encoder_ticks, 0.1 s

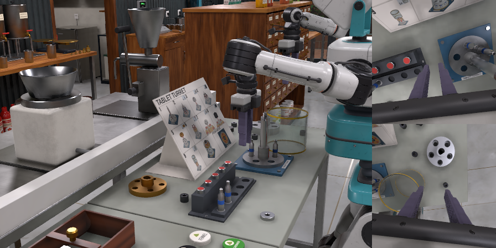R joints 118 73 -94 117 -71 106 -118, 358 -335 249, 0 0 -100, -26 -97 0, 54. L joints 109 35 -108 116 101 -77 70, 387 119 124, 1 0 -100, -13 -99 0, 23. Torso joints 341. Base. Camera -76 1468 614, 43 -85 -29, -89 -45 -2
3394,2874,977,3381,1235,3259,705,54,3287,2443,818,3369,3194,1173,2845,23,341,0,0,2048

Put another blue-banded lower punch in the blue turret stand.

3394,2873,976,3382,1234,3258,706,54,3310,2557,788,3423,3185,1162,2801,23,342,0,0,2048
